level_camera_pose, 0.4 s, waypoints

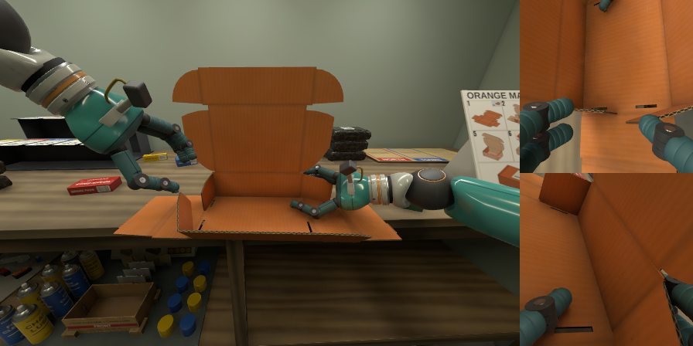R 96 203 376, -85 27 46, 27 -53 80, 51, tips 0 -37 145, 12 36 147, -12 27 147. L -146 111 289, 50 77 40, -7 50 -87, 52, tips 0 35 145, 12 -34 147, -12 -35 147. Base. Head -2 23. Camera 1056, 0 38 92, 100 0 0
R524551344415527546527447580051t500500500i500500500m500500500 L464528322550577540493550413052t500500500i500500500m500500500 B500500500 E500500

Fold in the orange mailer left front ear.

R524555344417531546527451583062t500487501i500497500m500499500 L464528323550577540493549413053i500499500
